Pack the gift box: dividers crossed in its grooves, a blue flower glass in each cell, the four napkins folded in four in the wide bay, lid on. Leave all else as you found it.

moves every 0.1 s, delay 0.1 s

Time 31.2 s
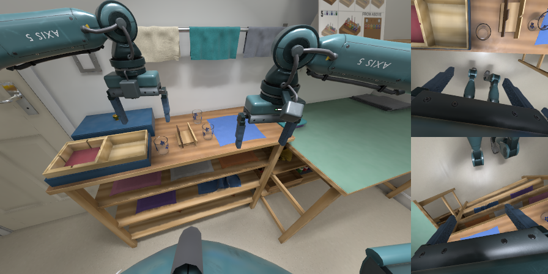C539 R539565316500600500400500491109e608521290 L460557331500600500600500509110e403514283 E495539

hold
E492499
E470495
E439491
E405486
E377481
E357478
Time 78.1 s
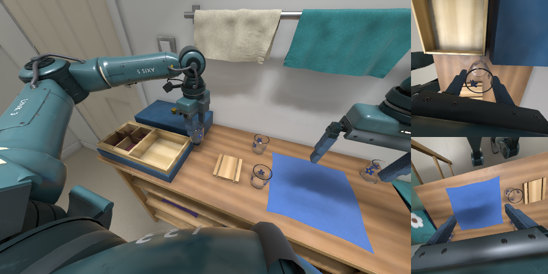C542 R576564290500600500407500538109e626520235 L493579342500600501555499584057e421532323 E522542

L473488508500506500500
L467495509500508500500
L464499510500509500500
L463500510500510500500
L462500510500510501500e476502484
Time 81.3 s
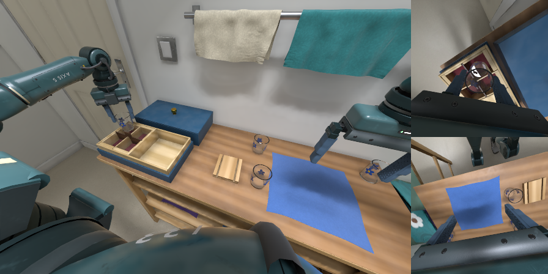C542 R576564290500600500407500538109e626520235 L419584363500600499592500539057e387540296 E522542

L500505500
L500505500
L500505500
L500505500
L500505499
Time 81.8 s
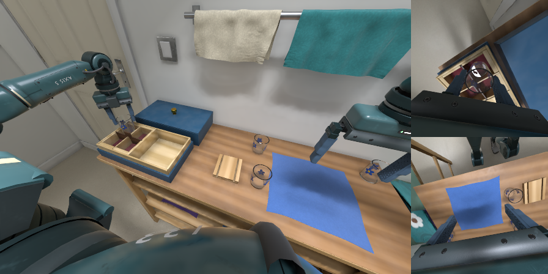C542 R576564290500600500407500538109e626520235 L419587363500600499592500539057e387541296 E522542

L500505500
L500505500
L500505500
L500505500
L500505500
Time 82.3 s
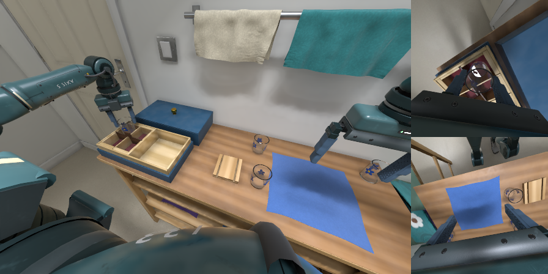C542 R576564290500600500407500538109e626520235 L419590363500600499592500539057e386541295 E522542

L500505500
L500505500
L500505500
L500505500
L500505500
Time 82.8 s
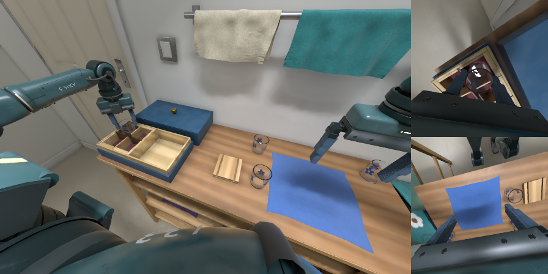C542 R576564290500600500407500538109e626520235 L419593363500600499592500539057e386542295 E522542

L500505500
L500505500
L500505500
L500500500
hold
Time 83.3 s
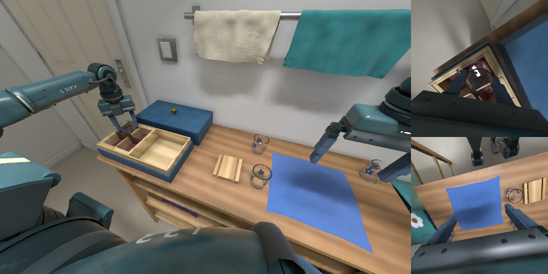C542 R576564290500600501407500538109e626520235 L419594363500600500592500539057e386542295 E522542

hold
hold
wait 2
L500500500500500500511
hold
hold
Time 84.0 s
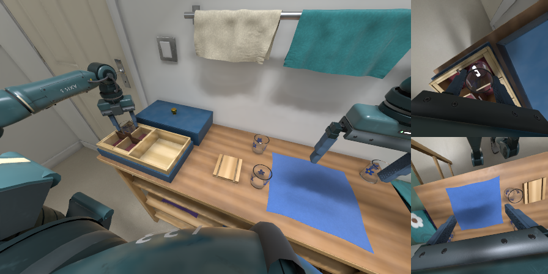C542 R576564290500600500407500538109e626520235 L419594363500600499592500539061e386542295 E522542

hold
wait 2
L500491500
L501482499
L503477498
L506478497500500500509
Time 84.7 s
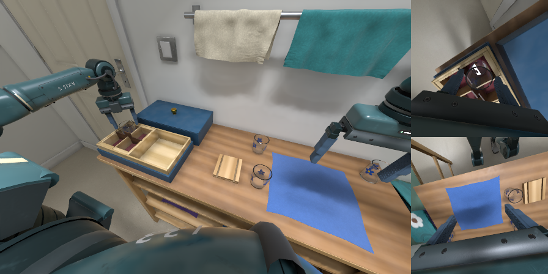C542 R576564290500600500407500538109e626520235 L419591363500600500592500540068e386542295 E522542

L512480496
L517482493500500500507
L522486491
L526491489
L529497488500499500500
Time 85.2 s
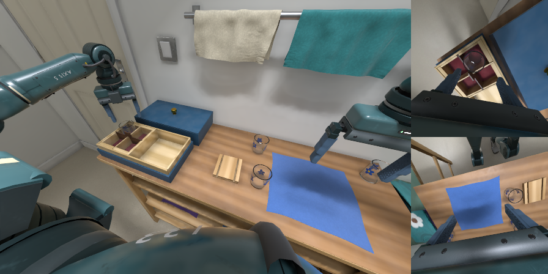C542 R576564290500600500407500538109e626520235 L426580360500600500592500539080e387540297 E522542

L531499487
L532501487500499500500
L532501486
L534501486500498500500
L535501485e510495511
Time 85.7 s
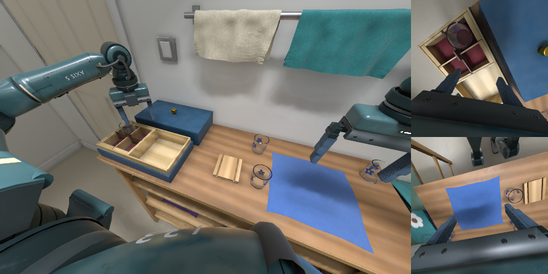C542 R576564290500600500407500538109e626520235 L443580353500600500591500541080e390540301 E522542

L535501485
L535500485499499499500
L537501485499498499500
L537501485500498500500
L537501484
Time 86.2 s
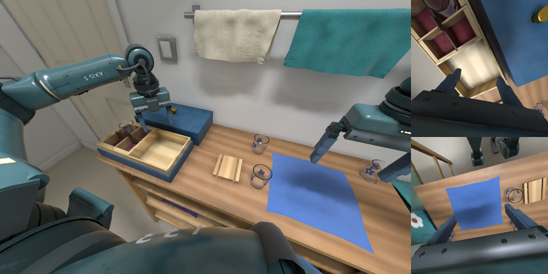C542 R576564290500600500407500538109e626520235 L462580345500600500590500544080e397538308 E522542

L537500484500499500500
L537501484500498500500
L537501484e526494517
L537501484500499499500e528494516
L538500484500499499500e528493515
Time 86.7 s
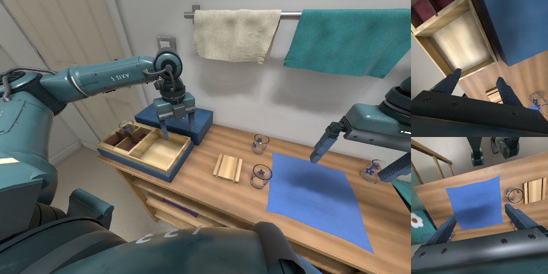C542 R576564290500600500407500538109e626520235 L482581336499600500589501546080e410536317 E522542

L537501484e532497515
L537500485500498500500e532497514
L536501485e533496512
L536501485500499499500
L536501485500499499500
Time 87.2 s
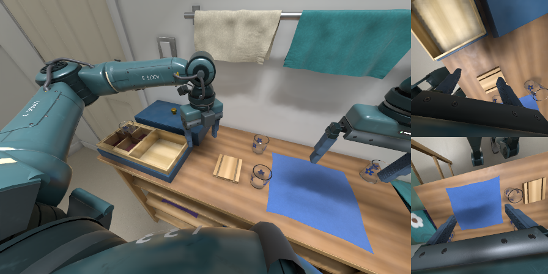C542 R576564290500600500407500538109e626520235 L501581327499600500587501549080e427534325 E522542

L535500485500498500500
L534500485
L533501486500499500500
L532501486500499499500
L532501487500499499500
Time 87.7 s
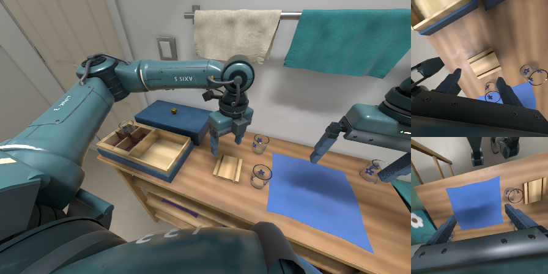C542 R576564290500600500407500538109e626520235 L520581319499600500586501551080e446532329 E522542

L531501487500499500500
L529502488500499500500
L526505489
L523508490
L521512491
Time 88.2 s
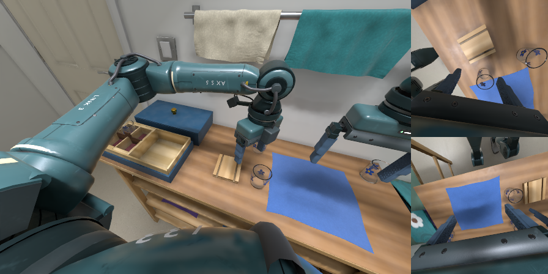C542 R576564290500600500407500538109e626520235 L536582313499600500585500552080e462532328 E522542

L519515492
L517516492
L515516493
L509513495502499504500
hold
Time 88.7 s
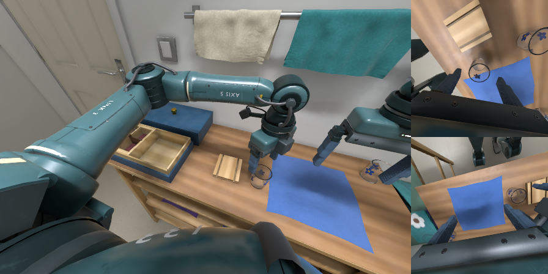C542 R578565289501600499408501538105e627521234 L546588309506600497586496552080e469537327 E522542

L500507498
hold
hold
hold
R504495500
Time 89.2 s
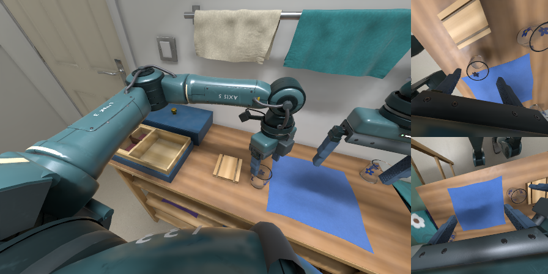C542 R578565289501600499408501538106e627521234 L547589308509599496585494552080e468538327 E522542

R514495496
R524497493
R530500491
R533501490
R534501489
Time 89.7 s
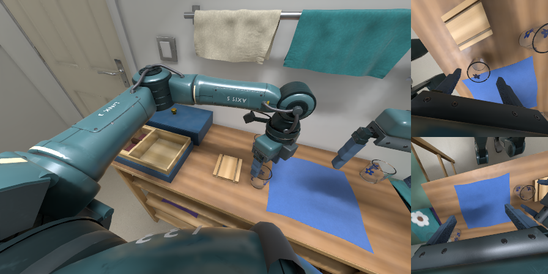C542 R588564286500600500407500538109e630524227 L547590308501600499585499553080e472537326 E522542

R535501489 L499500500
R536502489e504506475
R534502489
R531501490
R528501491
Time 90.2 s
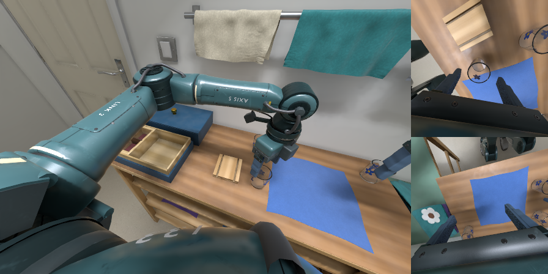C542 R607565280500600500407500538109e633528213 L547590308500600500585500553080e473536326 E522542

R523501493
R514500496
hold
R500500500
hold
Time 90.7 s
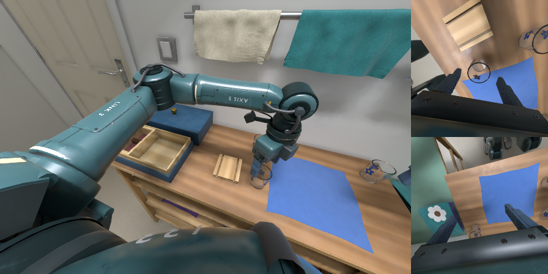C542 R615565277500600500407500538109e634531207 L546590308500600500585500553080e473536326 E522542

hold
hold
L500509500500500500496
L499518500
L499522501500500500496e501506500
L500520501e501505500
